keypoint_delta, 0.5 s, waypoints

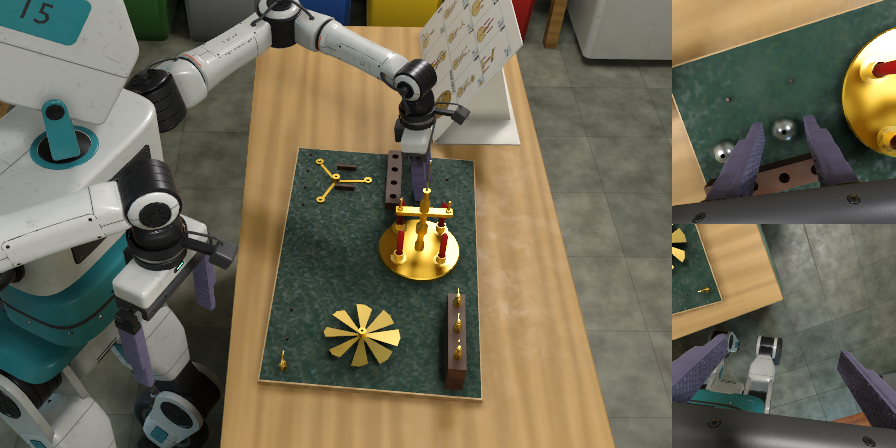R -187 940 696, 0 100 0, -47 0 -88, 128. L 203 1231 1295, 14 99 -3, -23 0 -97, 47. Base. Camera 2137, 2 72 69, 100 -2 0

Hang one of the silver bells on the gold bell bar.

R500500500 L500518501505501519496501480 B500500500
